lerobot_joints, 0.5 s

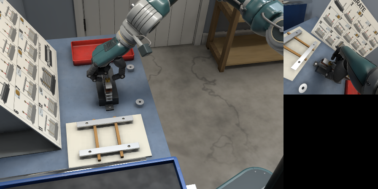R joints 39 96 -37 116 67 -64 51, 465 -431 85, 0 0 -100, 92 -38 0, 14, tips 17 27 106, 17 68 108, 6 43 75, -10 40 66, -21 39 60. Torso joints 556. Camera 825 211 782, -42 -56 -72, -82 57 5
{"j1.pos": 38.7, "j2.pos": 95.8, "j3.pos": -37.3, "j4.pos": 115.9, "j5.pos": 66.7, "j6.pos": -64.2, "j7.pos": 51.4, "grip.pos": 15, "thumb_x.pos": 17.4, "thumb_y.pos": 26.5, "thumb_z.pos": 106.3, "index_x.pos": 17.3, "index_y.pos": 67.8, "index_z.pos": 107.6, "middle_x.pos": 6.1, "middle_y.pos": 43.5, "middle_z.pos": 74.5, "ring_x.pos": -9.7, "ring_y.pos": 39.8, "ring_z.pos": 66.3, "little_x.pos": -21.3, "little_y.pos": 39.3, "little_z.pos": 59.9, "t1.pos": 555.6}

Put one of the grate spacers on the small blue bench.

{"j1.pos": 38.7, "j2.pos": 95.8, "j3.pos": -37.3, "j4.pos": 115.9, "j5.pos": 66.7, "j6.pos": -64.2, "j7.pos": 51.4, "grip.pos": 7, "thumb_x.pos": 17.4, "thumb_y.pos": 31.5, "thumb_z.pos": 106.3, "index_x.pos": 17.9, "index_y.pos": 61.2, "index_z.pos": 107.7, "middle_x.pos": 5.9, "middle_y.pos": 42.9, "middle_z.pos": 74.3, "ring_x.pos": -9.7, "ring_y.pos": 39.7, "ring_z.pos": 66.2, "little_x.pos": -21.1, "little_y.pos": 39.5, "little_z.pos": 60.0, "t1.pos": 555.6}
